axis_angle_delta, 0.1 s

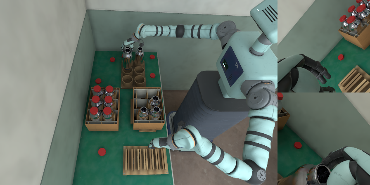R 644 -317 264, 1 0 -100, 100 -9 1, 33, tips 13 17 104, 20 63 105, 4 62 105. L 502 376 311, 0 1 -100, -100 0 0, 16, tips 12 -26 105, 20 -54 105, 5 -54 106. Base. Camera 640 567 1086, -7 -54 -84, -100 3 6

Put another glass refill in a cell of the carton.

right position: -0.3 1.2 4.6; rotation: -0.01 0.06 1.00 1.0; gripper: 1.8; thumb: 0.5 4.0 -1.9; index: -0.2 -2.2 -0.7; middle: 0.0 -2.3 -0.9
left position: 0.0 0.0 0.0; gripper: 1.5; thumb: 0.0 0.0 0.0; index: 0.0 0.0 0.0; middle: 0.0 0.0 0.0
base: 0.0 0.0 0.0
